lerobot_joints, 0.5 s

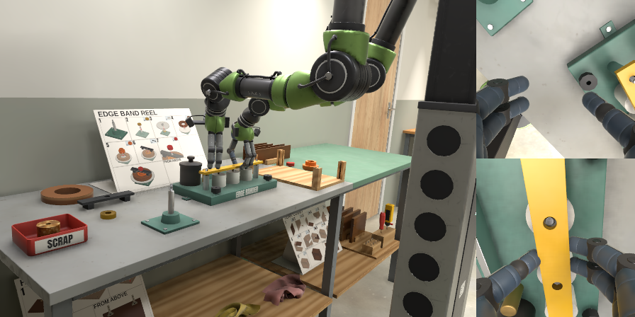R joints -24 12 68 -20 -43 -145, 556 -34 94, 0 3 -100, -100 0 0, 23, tips 0 -22 145, 12 19 145, -12 19 145. L joints 2 -7 99 29 -62 131, 471 190 148, 0 0 -100, 77 -64 0, 53, tips 0 36 145, 12 -35 146, -12 -34 146. Torso joints 837. Base. Camera -315 981 380, 64 -74 -19, -75 -66 5
{"right_j1.pos": -24.0, "right_j2.pos": 11.8, "right_j3.pos": 67.6, "right_j4.pos": -20.4, "right_j5.pos": -43.3, "right_j6.pos": -145.0, "right_grip.pos": 19, "right_thumb_x.pos": 0.0, "right_thumb_y.pos": -21.8, "right_thumb_z.pos": 144.8, "right_index_x.pos": 11.5, "right_index_y.pos": 18.8, "right_index_z.pos": 145.1, "right_middle_x.pos": -11.5, "right_middle_y.pos": 18.7, "right_middle_z.pos": 145.0, "left_j1.pos": 2.4, "left_j2.pos": -7.2, "left_j3.pos": 98.5, "left_j4.pos": 29.2, "left_j5.pos": -62.4, "left_j6.pos": 130.6, "left_grip.pos": 42, "left_thumb_x.pos": 0.0, "left_thumb_y.pos": 35.8, "left_thumb_z.pos": 145.2, "left_index_x.pos": 11.5, "left_index_y.pos": -34.6, "left_index_z.pos": 146.3, "left_middle_x.pos": -11.5, "left_middle_y.pos": -34.1, "left_middle_z.pos": 146.0, "t1.pos": 836.7, "forward.pos": 0.0, "left.pos": 0.0, "turn_left.pos": 0.0}

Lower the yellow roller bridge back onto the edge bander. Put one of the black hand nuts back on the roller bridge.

{"right_j1.pos": -24.0, "right_j2.pos": 12.3, "right_j3.pos": 65.1, "right_j4.pos": -21.1, "right_j5.pos": -41.5, "right_j6.pos": -143.9, "right_grip.pos": 7, "right_thumb_x.pos": 0.0, "right_thumb_y.pos": 9.0, "right_thumb_z.pos": 130.0, "right_index_x.pos": 11.5, "right_index_y.pos": -3.4, "right_index_z.pos": 136.1, "right_middle_x.pos": -11.5, "right_middle_y.pos": -6.5, "right_middle_z.pos": 133.0, "left_j1.pos": 2.4, "left_j2.pos": -7.2, "left_j3.pos": 98.5, "left_j4.pos": 29.2, "left_j5.pos": -62.5, "left_j6.pos": 130.6, "left_grip.pos": 43, "left_thumb_x.pos": 0.0, "left_thumb_y.pos": 35.8, "left_thumb_z.pos": 145.2, "left_index_x.pos": 11.5, "left_index_y.pos": -34.9, "left_index_z.pos": 146.3, "left_middle_x.pos": -11.5, "left_middle_y.pos": -34.8, "left_middle_z.pos": 146.1, "t1.pos": 836.8, "forward.pos": 0.0, "left.pos": 0.0, "turn_left.pos": 0.0}
